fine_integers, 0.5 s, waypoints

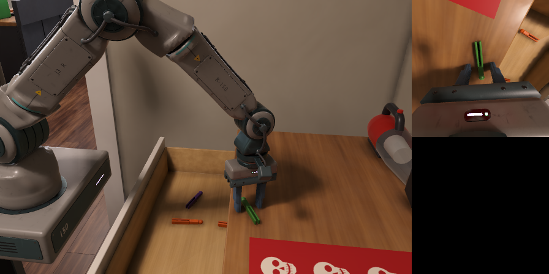R 574 66 876, 0 0 -100, -92 -39 0, 44. Camera 556 -612 1404, -11 88 -46, 99 13 0
57433,6565,87576,26224,-17275,95,4430

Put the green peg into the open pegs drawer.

57399,6570,88040,26228,-17270,95,0
